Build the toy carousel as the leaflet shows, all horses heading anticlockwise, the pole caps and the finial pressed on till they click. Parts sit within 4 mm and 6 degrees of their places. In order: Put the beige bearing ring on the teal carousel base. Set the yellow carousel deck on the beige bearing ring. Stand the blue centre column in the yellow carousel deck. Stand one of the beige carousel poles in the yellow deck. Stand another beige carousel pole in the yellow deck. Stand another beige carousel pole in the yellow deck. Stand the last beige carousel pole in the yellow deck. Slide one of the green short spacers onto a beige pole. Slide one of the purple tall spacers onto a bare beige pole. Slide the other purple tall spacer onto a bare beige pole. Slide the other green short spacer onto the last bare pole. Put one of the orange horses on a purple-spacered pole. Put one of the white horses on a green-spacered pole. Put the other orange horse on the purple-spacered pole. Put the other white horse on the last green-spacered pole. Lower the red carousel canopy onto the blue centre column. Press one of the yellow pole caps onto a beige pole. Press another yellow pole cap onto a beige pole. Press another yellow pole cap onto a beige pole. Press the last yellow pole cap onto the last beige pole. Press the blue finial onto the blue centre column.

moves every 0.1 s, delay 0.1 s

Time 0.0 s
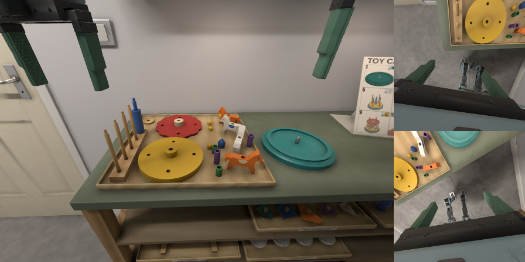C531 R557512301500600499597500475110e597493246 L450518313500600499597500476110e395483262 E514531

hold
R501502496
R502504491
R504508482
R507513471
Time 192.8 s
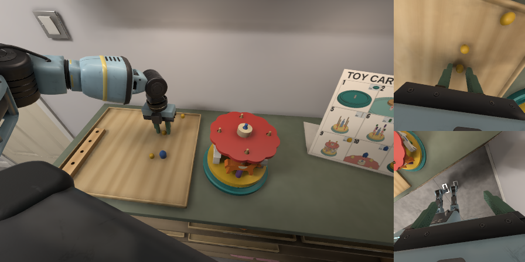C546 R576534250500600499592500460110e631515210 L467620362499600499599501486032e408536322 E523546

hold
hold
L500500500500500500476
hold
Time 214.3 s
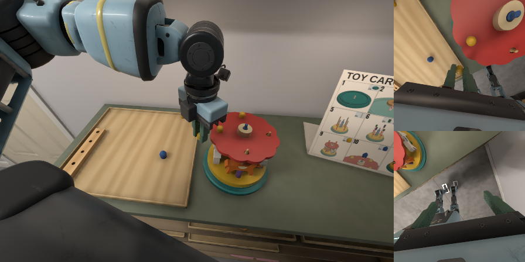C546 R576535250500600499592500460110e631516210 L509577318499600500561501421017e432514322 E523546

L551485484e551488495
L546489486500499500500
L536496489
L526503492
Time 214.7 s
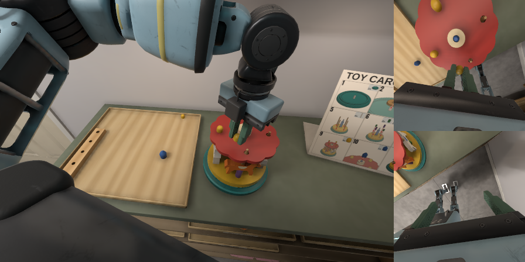C546 R576535251500600499592500460110e631516210 L528572311498600499562501421017e452511320 E523546

L514507495
L506508498
L501506500
hold
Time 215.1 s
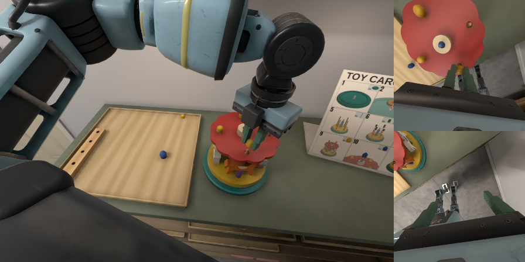C546 R577535251500600499592500460110e631516210 L532575310499600500561501421017e457512319 E523546

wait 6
L500501499
L499503499
L498504498
L498504499
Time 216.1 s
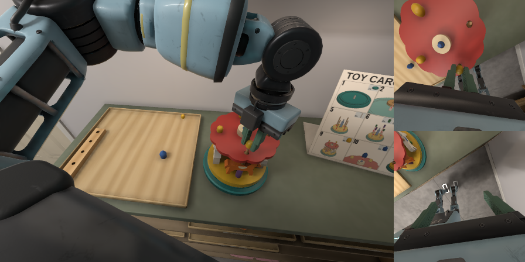C546 R577535251500600499592500460110e631516210 L532576310499600500561501421017e456513320 E523546

L499504499
L499505499
L499505499
L500505500
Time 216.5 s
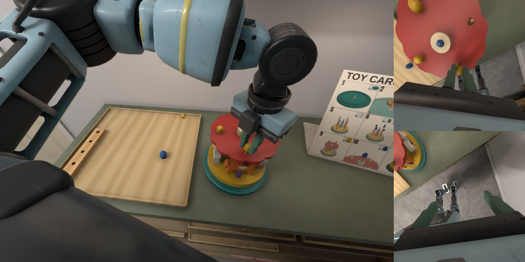C546 R577535251500600499592500460110e631516210 L531578309499600500561500421017e456514320 E523546

L500505500
L500507500
L500500500500500500500
hold
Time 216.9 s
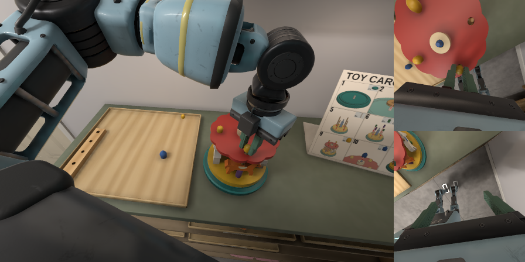C546 R577535251500600499592500460110e631516210 L532579309499600500562500421017e456514320 E523546

hold
hold
hold
hold
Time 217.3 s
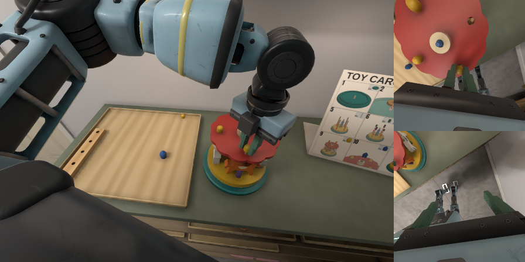C546 R577535251500600499592500460110e631516210 L531578309499600500561500421017e456514320 E523546

L500498500
L500496501
L501494501
L502494502
